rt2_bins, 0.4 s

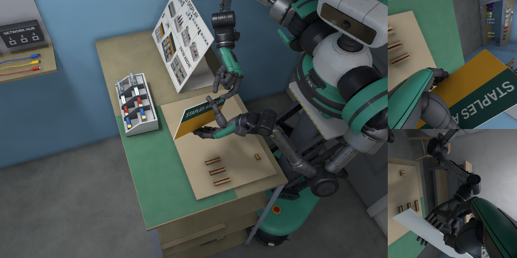R 430 -43 1158, 59 29 -76, -47 88 -2, 18, tips 15 31 124, 24 63 125, 7 64 125, -10 40 66, -21 39 60. L 503 -17 1098, 47 -88 1, -43 -21 88, 96, tips 15 18 119, 21 -110 121, 4 -104 125, -13 -107 122, -28 -101 103. Base. Camera 757 561 1926, -21 -53 -82, -94 34 3

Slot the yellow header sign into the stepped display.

0 130 128 126 128 130 128 208 128 128 128 128 128 128 128 128 128 128 128 128 128 128 128 128 128 128 128 128 128 0 128 128 128 128 128 128 128 128 128 128 128 128 128 128 128 128 128 128
